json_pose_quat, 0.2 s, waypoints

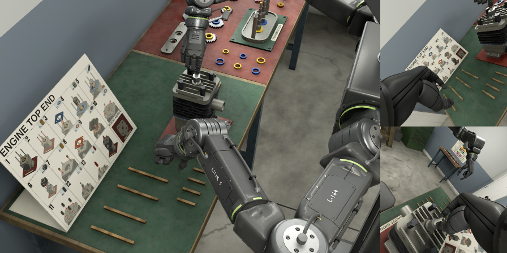R 530 -49 1071, 2 4 -100, -27 96 3, 1, tips 12 28 105, 14 46 106, 6 37 61, -8 35 54, -18 33 49. L 453 288 1072, 0 0 -100, -96 26 0, 14, tips 13 -20 105, 13 -58 106, 5 -36 62, -8 -34 56, -18 -33 50. Base. Camera 150 930 1954, 26 -63 -73, -92 -38 1
{"right": {"position": [0.530, -0.049, 1.071], "rotation": [0.014, -0.134, 0.991, 0.020], "gripper": 0.001, "thumb": [0.012, 0.028, 0.105], "index": [0.014, 0.046, 0.106], "middle": [0.006, 0.037, 0.061], "ring": [-0.008, 0.035, 0.054], "little": [-0.018, 0.033, 0.049]}, "left": {"position": [0.453, 0.288, 1.072], "rotation": [0.001, 0.607, -0.794, 0.000], "gripper": 0.014, "thumb": [0.013, -0.020, 0.105], "index": [0.013, -0.058, 0.106], "middle": [0.005, -0.036, 0.062], "ring": [-0.008, -0.034, 0.056], "little": [-0.018, -0.033, 0.050]}, "base": [0.000, 0.000, 0.000]}

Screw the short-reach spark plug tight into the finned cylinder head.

{"right": {"gripper": 0.007, "thumb": [0.014, 0.024, 0.105], "index": [0.013, 0.051, 0.106], "little": [-0.017, 0.033, 0.048]}, "left": {"position": [0.453, 0.288, 1.071], "thumb": [0.013, -0.021, 0.105], "ring": [-0.008, -0.034, 0.055], "little": [-0.017, -0.033, 0.050]}}
